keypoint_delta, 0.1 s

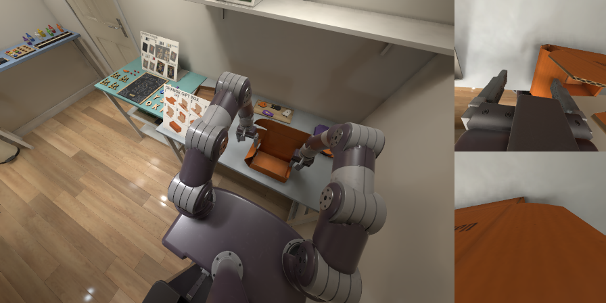R 380 770 366, -1 100 1, 89 1 -45, 35. L 117 731 501, 14 99 -8, 88 -16 -46, 92. Base. Camera 857, 0 86 51, 100 0 0

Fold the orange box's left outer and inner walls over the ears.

R499508499497500501505499497 L520511491522483488519506490 B500500500
